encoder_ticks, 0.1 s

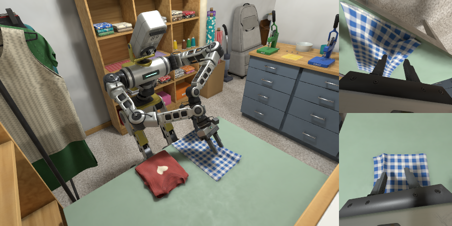R joints 70 5 -73 69 -149 73 48, 627 22 843, 65 6 -76, 22 -97 12, 48. L joints 114 23 -127 112 -103 51 -74, 456 69 837, 37 -9 -93, -18 97 -16, 45. Torso joints 322. Base. Camera 1036 -527 1523, -68 47 -57, 60 79 -7
2839,2104,1219,2837,357,2880,2592,48,3345,2310,605,3326,871,2632,1208,45,322,0,0,2048

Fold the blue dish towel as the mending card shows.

2870,2029,1185,2719,383,2857,2675,44,3344,2273,597,3295,886,2646,1131,45,322,0,0,2048
